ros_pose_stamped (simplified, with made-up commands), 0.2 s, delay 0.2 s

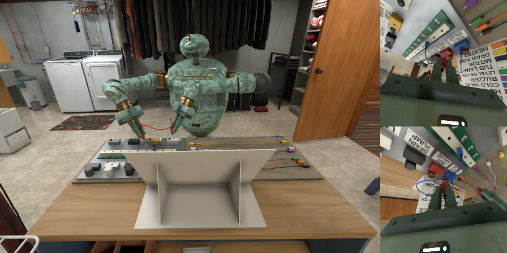R 608 -148 170, 20 54 -82, -93 37 1, 12. L 532 -20 169, 43 -38 -82, 66 75 0, 12. Base. Camera 1231 244 537, -87 -23 -43, -24 97 -3
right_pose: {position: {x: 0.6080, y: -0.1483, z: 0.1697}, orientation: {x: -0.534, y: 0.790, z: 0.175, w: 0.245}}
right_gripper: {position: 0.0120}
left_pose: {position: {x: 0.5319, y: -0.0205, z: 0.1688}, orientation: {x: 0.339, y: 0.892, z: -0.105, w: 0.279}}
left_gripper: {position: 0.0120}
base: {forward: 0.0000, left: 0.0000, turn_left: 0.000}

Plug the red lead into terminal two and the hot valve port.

right_pose: {position: {x: 0.6468, y: -0.1035, z: 0.1257}, orientation: {x: -0.533, y: 0.790, z: 0.171, w: 0.250}}
right_gripper: {position: 0.0000}
left_pose: {position: {x: 0.5345, y: -0.0783, z: 0.1241}, orientation: {x: 0.339, y: 0.891, z: -0.108, w: 0.283}}
left_gripper: {position: 0.0000}
base: {forward: 0.0001, left: -0.0002, turn_left: 0.000}
